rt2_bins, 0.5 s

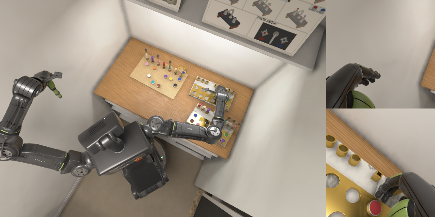R 104 -760 55, -1 2 -100, 60 -80 -3, 41, tips 15 19 125, 24 75 125, 7 75 125, -10 40 64, -21 39 59. L 399 128 535, 0 0 -100, -100 0 0, 96, tips 15 12 123, 21 -106 124, 4 -106 125, -13 -107 122, -28 -104 102. Base. Camera -180 -152 1304, 28 -15 -95, -48 -88 0

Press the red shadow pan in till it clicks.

0 119 142 119 140 138 128 145 128 128 128 128 128 128 128 128 128 128 128 130 129 128 129 128 128 128 128 128 128 0 128 128 128 128 128 128 128 128 128 128 128 128 128 128 128 128 128 128
